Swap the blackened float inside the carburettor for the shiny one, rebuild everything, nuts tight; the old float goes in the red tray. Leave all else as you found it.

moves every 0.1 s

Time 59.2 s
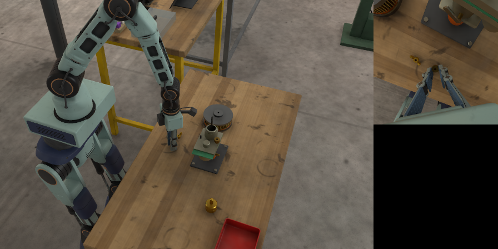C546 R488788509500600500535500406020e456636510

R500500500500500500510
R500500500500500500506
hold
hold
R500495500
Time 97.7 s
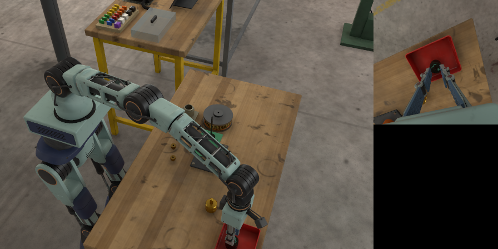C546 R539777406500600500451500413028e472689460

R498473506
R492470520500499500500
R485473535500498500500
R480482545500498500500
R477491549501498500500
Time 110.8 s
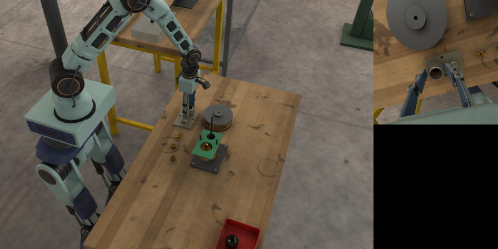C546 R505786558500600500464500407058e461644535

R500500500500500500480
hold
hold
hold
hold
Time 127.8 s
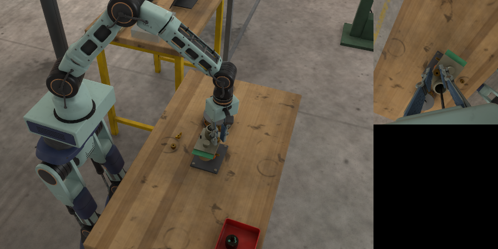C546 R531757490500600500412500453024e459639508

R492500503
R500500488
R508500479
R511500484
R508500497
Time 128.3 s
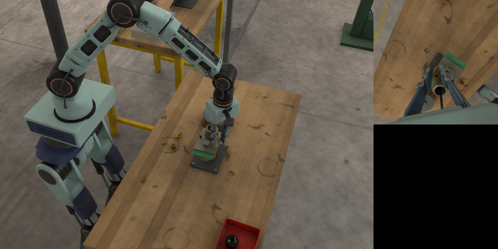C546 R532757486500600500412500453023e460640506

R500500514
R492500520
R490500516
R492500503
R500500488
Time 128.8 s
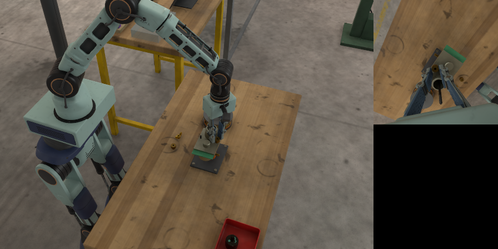C546 R529757492500600500412500453023e458638508

R508500479
R510500485
R508500497
R500500513
R492500520
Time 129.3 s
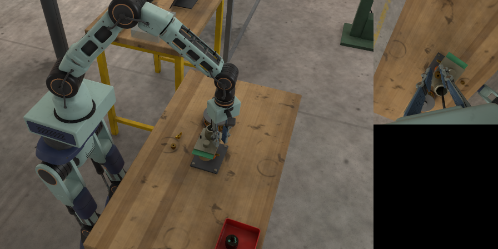C546 R532757488500600500412500453024e460640506

R490500516
R492500503
R500500488
R508500479
R510500484
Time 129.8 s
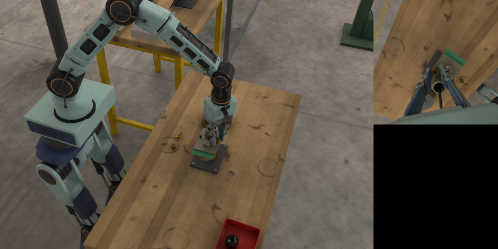C546 R531757488500600500412500453023e459639506

R508501496
R501500507
R494500509
R494500507
hold
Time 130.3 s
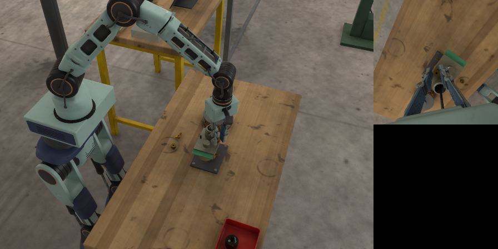C546 R531757489500600500412500453023e459639507

hold
hold
R499500507
R498500512
R495500508
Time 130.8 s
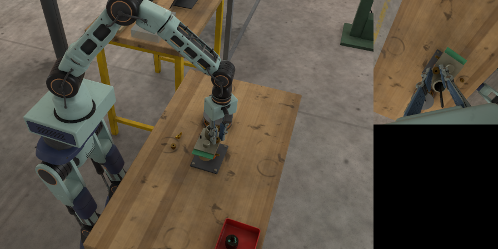C546 R530757491500600500412500453024e459639508

R494500500
R500500488
R508499479
R511500484
R508500497
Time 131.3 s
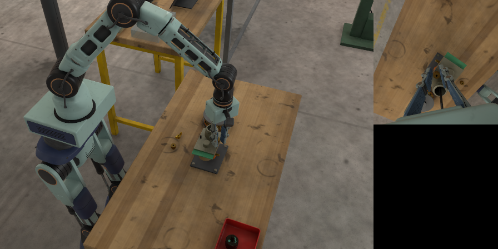C546 R532757486500600500412500453023e460640506

R500500514
R492500520
R489500516
R492500503
R500500488
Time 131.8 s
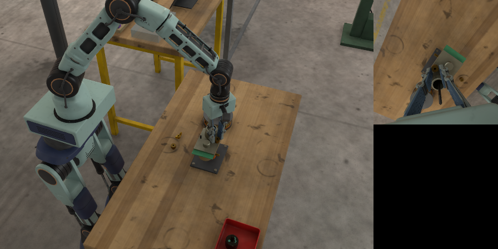C546 R529757492500600500412500453023e458638508

R508500479
R510501484
R508501497
R501500513
R492500521
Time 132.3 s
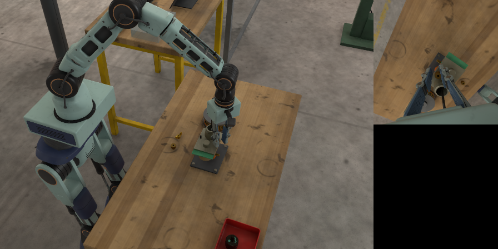C546 R532757488500600500412500453024e460640506

R489499516
R492499503
R500500488
R508501479
R510501485
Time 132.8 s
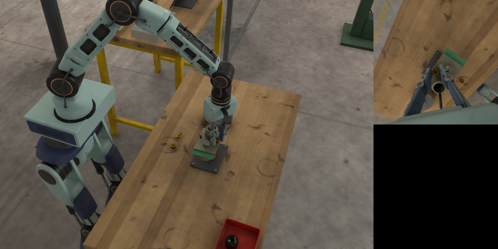C546 R530757489501600500412501453024e459639506

R508501497
R501500513
R492500520
R489500516
R492500504
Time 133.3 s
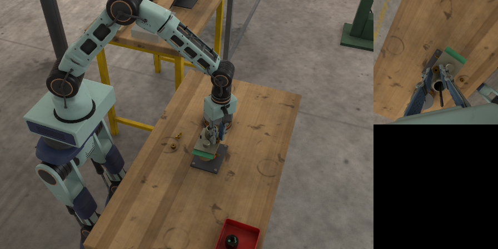C546 R530757492500600500412500453023e459638508

R500500488
R508500479
R510500484
R508500497
R501500513
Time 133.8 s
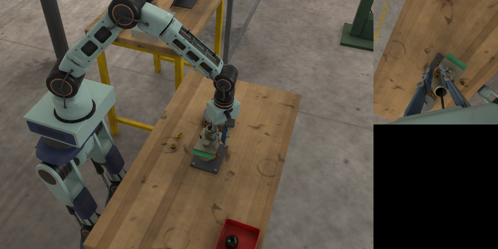C546 R533757487500600500412500453023e461640506

R492500520
R489500517
R492500503
R500500487
R508500479
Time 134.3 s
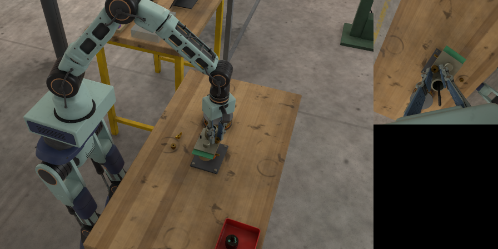C546 R530757490501600500412501453024e458638507

R510500484
R508501497
R501500513
R492500521
R489500517
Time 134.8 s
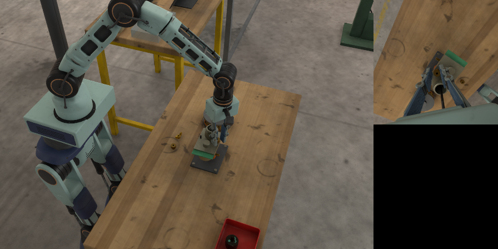C546 R531757490500600500412500453024e460639508

R492500504
R500500488
R508500479
R510500484
R509500494499497500503
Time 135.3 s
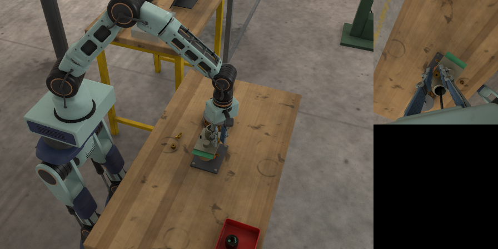C546 R531757487500600501412501453023e460640506

R503500507500479500500
R496500511500460500500
R495500507500451500500
R499500503500454500474
R501500501500475500500
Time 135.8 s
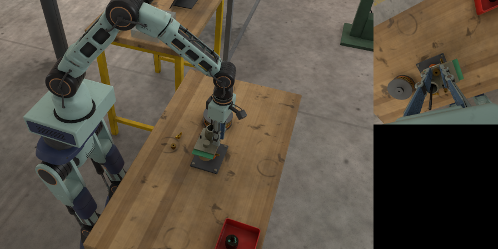C546 R531757490500600500460500408027e459640502

R501500500500499500500
R499500499500520500500
R499500499500534500500
R498500499500540500500
R498500499500539500500
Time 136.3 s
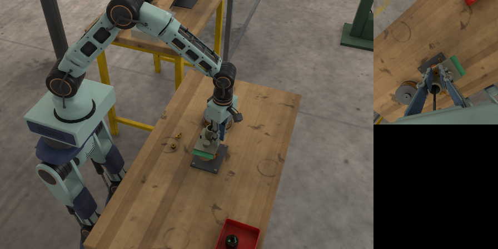C546 R531757489500600500430500429020e459639505

R499500499500535500500
R499500499500530500500
R499500500500517500500
R500500500499506500500
hold
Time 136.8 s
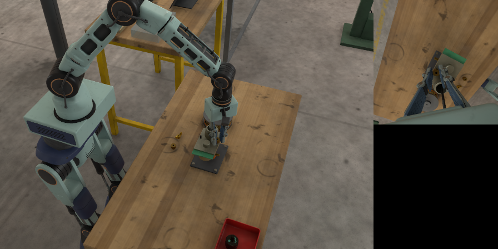C546 R531757489500600500407500463020e460639508

hold
R500500500500500500510
R500500500500500500506
hold
hold
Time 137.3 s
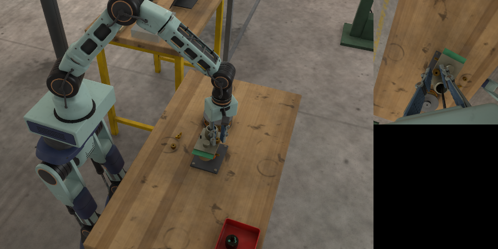C546 R531757489500600500407500464026e460639508

R500497500
R500485500
R500470500500497500500
R497456501501488500500
R494450503501479500500
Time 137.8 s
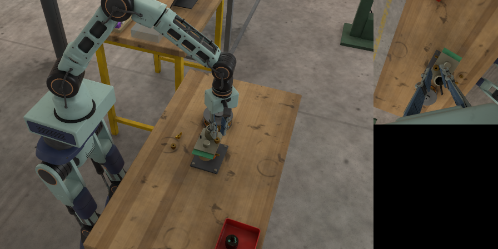C546 R530746489500600500410500456026e454635508

R487452506500474500500
R479462511500473501500
R469485515500473501500
R463510518500473501500
R462528519500471500500
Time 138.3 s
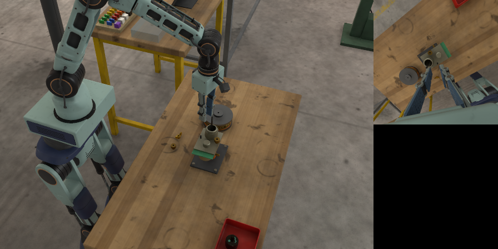C546 R519731494500600500438500422026e438626508

R465536518500471500500
R468541516500471501500
R470545515500470501500
R472545513500471500500
R473545513500471500500
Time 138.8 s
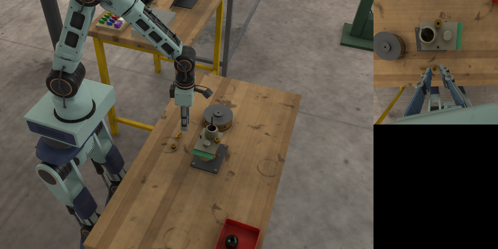C546 R500755504500600500494500400026e436625508

R475546513501471500500
R478545511501474500500
R482539508500482500500
R489528506500490500500
R495515503
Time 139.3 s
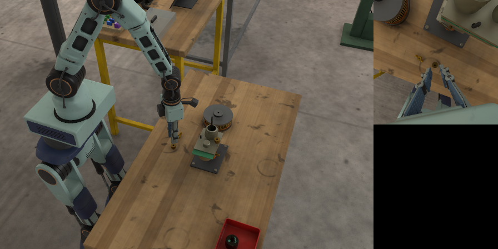C546 R489776509500600500533500406026e447630507

hold
hold
hold
R500509500
R499519499
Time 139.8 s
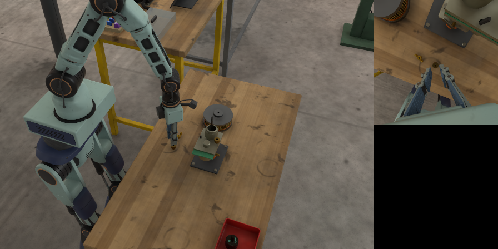C546 R489779510500600500535500406026e449632507

R500522500
R500519500
R500511500
hold
R500500500
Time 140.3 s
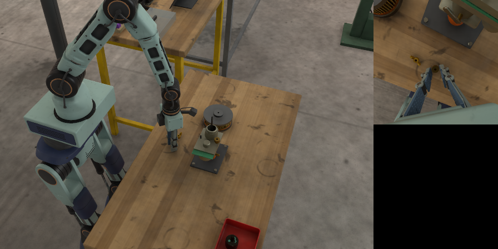C546 R489788510500600500534500406026e456636507

R499500500500500500488
hold
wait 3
R500500500500500500492
hold
hold
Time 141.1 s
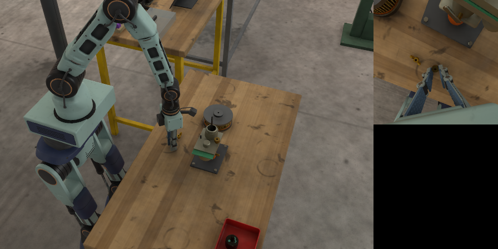C546 R488788510500600500534500406020e456636507

R502487499500499500500
R505473497500497500500
R511462494500492500500
R517458491500486500500
R523457488500484501500
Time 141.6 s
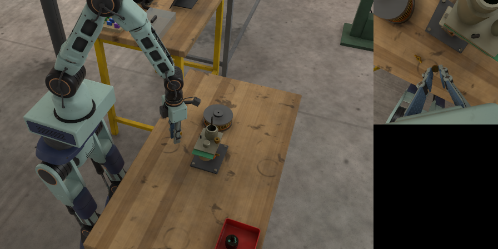C546 R493773507501600500545500411020e445629505

R525458486500484501500
R527459485500484500500
R528461484500484500500
R530464484500485500500
R529469485500486500500
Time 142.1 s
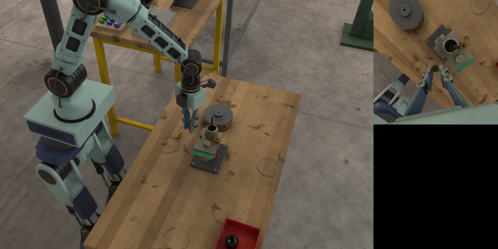C546 R507751499500600500569500428020e439627501

R524483487500490500500
R517497490500494499500
R510511495500497499500
R503518499
R500514500
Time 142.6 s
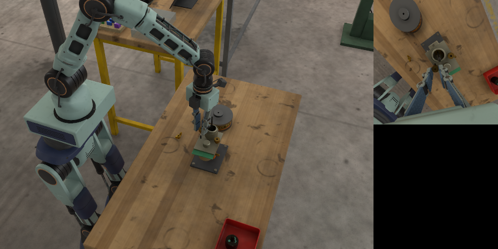C546 R515751495500600500577500436020e444630497

hold
hold
hold
hold
R500501500
R500502500
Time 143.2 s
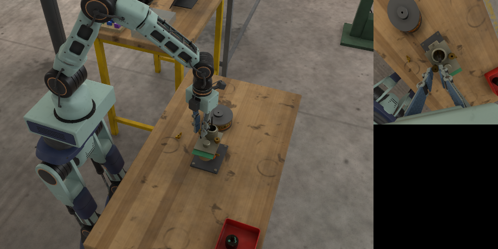C546 R515752495500600500577500436020e444630497

R500504500
R500505500
R500505500
R500505500
R500505500
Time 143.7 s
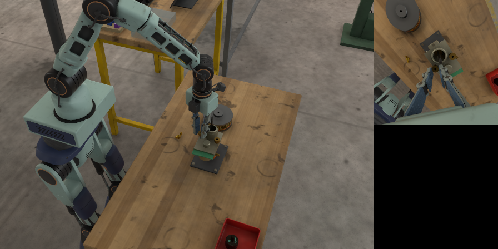C546 R515754495500600500577500436020e446631497

R501506500
R501506500
R501505500
hold
hold
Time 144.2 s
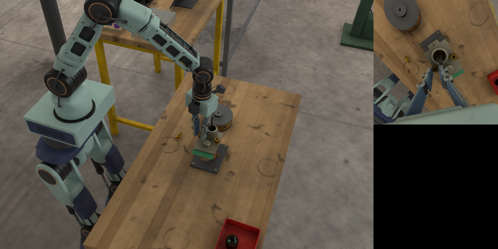C546 R515756495500600500577500436020e447632497

R500502501500522500500
R499502502500544500500
R499502503499555500500
R499502503499558500500
R500502504500560500500
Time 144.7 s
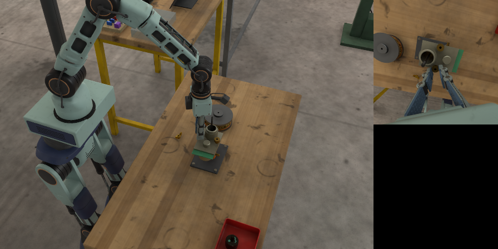C546 R514756496500600500502500400020e447631503

R500502503500552500510
R500501501500514501503
R500500500500474501500
R500499497501453500500
R501499497501452499500
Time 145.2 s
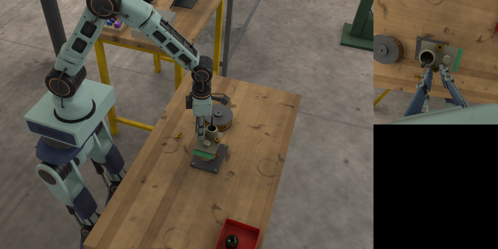C546 R514756496500600500517500402023e447631503

R507500498500471500500
R512500500500489500500
R509500505
R500500506
R486500502
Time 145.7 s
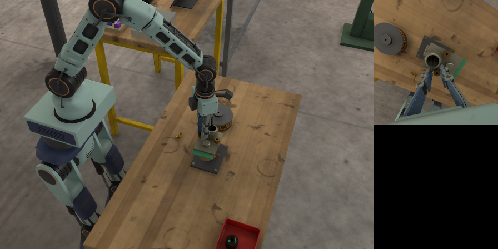C546 R517756497500600500535500406024e449632501

R478500496
R483500493
R496500493
R513500498
R521501505
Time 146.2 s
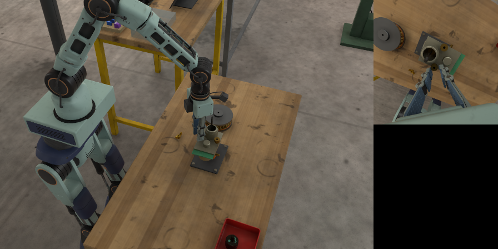C546 R514756495500600500535501406024e446631500

R516500509
R503500508
R487500502
R478500496
R483500493
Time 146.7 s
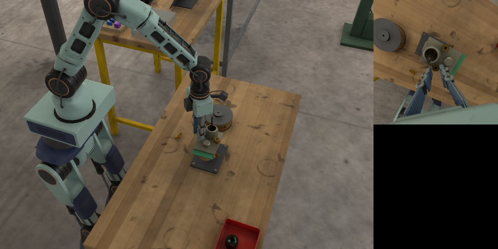C546 R512756495501600500534500406024e446630501

R496500493
R513500498
R521501505e515508504
R516501508
R503500508
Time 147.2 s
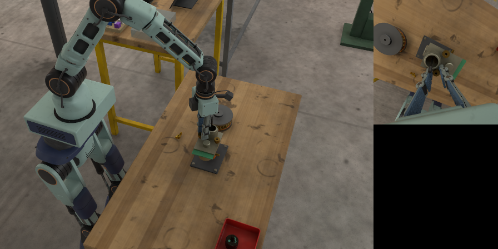C546 R517757497500600500534500406023e449632502

R487500502
R478500495
R483500493
R496500493
R513500498
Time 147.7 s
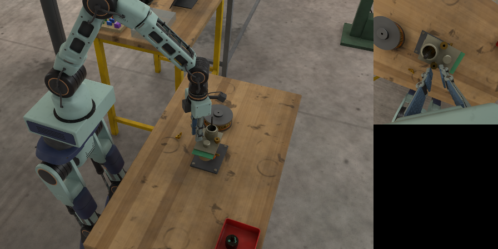C546 R512757494500600500534500406024e445630501

R521501505
R516500509
R503500508
R487500502
R478500496
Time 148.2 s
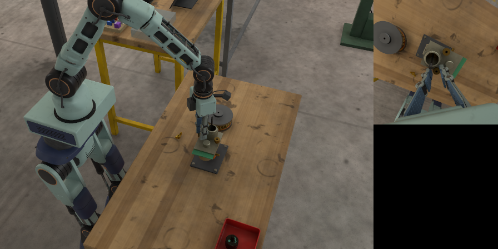C546 R515757496501600500534499406024e448631502

R483500493
R496500493
R512500498
R520501505
R516500508
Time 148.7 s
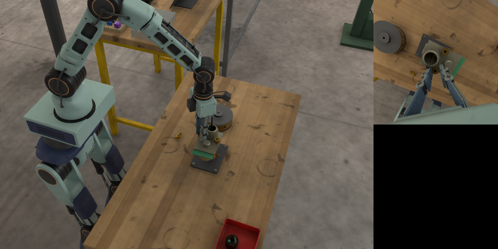C546 R517757496500600500534500406024e448632501

R503500508
R487500502
R478500496
R483500493
R496500493
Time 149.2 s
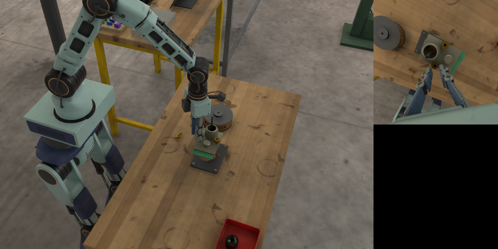C546 R511757495501600500534500406023e445630502

R513500498
R521501505
R516501508
R503500508
R487500502
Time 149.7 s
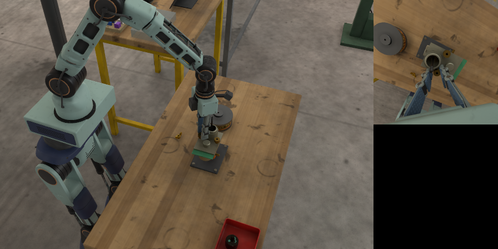C546 R517757497500600500534500406024e449632502

R478500496
R483500493
R495500493
R506500498
R509500504
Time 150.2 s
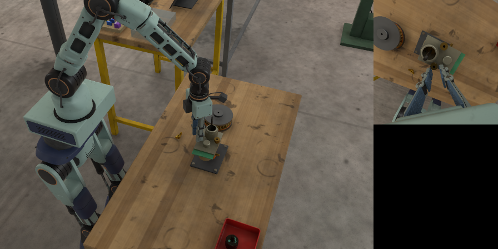C546 R513757495500600500534500406024e446630501

R507500505
hold
hold
hold
R507500500
R513500501
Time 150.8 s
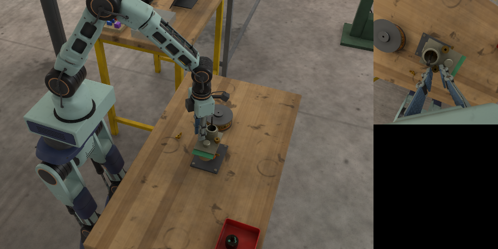C546 R515757495500600500534500406023e448631501

R509500505
R500500506
R486500501
R478500496
R483500493
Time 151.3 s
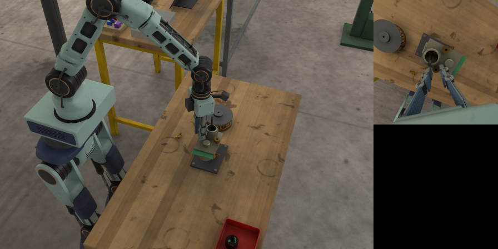C546 R513757495501600500534499406024e446630502

R496500493
R512500498
R521501505
R516501508
R503500508
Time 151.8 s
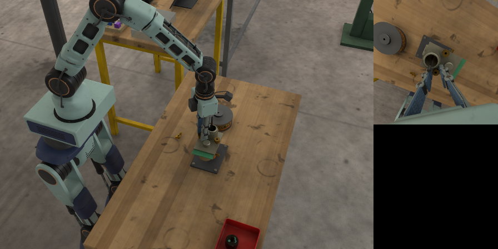C546 R517757496500600500534500406023e449632502

R487500502
R478500496
R483500493
R496500493
R513500498
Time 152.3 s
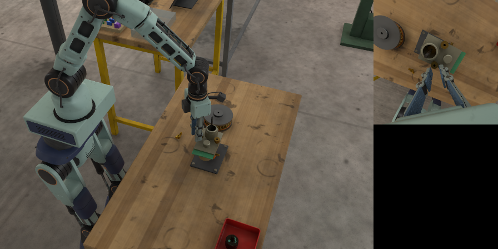C546 R512757494501600500534500406023e446630501

R521501505
R516500508
R503500508
R487500502
R479500496
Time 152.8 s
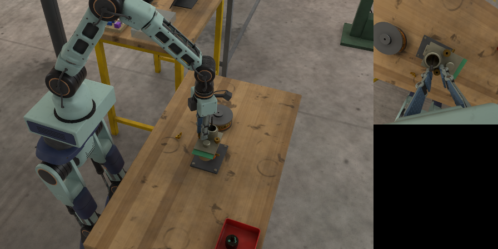C546 R516757496501600500534499406024e448631502

R483500493
R496500493
R512500498
R521501505
R517500508
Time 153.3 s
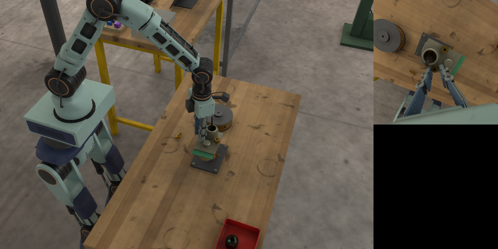C546 R516757496500600500534500406024e449632501

R503500508
R487500502
R478500496
R483500493
R496500493
